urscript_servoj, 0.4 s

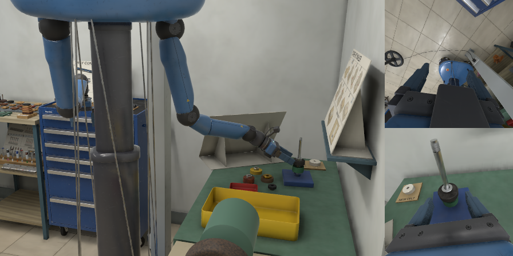R joints 75 7 69 -54 -30 -115, 131 -770 930, -20 -85 -49, -97 23 0, 77. L joints -2 15 93 0 -108 2, 523 200 1006, 0 0 -100, 0 -100 0, 94. Torso joints 845. Base. Camera -1531 -89 1568, 95 -13 -28, -13 -99 2
servoj([1.3151, 0.1187, 1.2077, -0.9489, -0.5291, -2.0078]) # right
rq_move(46) # right
servoj([-0.0368, 0.2606, 1.6182, -0.0002, -1.8790, 0.0368]) # left
rq_move(0) # left
set_torso([0.845])
set_base([0.000, 0.000, 0.0000])

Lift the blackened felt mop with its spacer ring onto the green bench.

servoj([1.3521, 0.2013, 1.0945, -0.9434, -0.4798, -2.0196]) # right
rq_move(68) # right
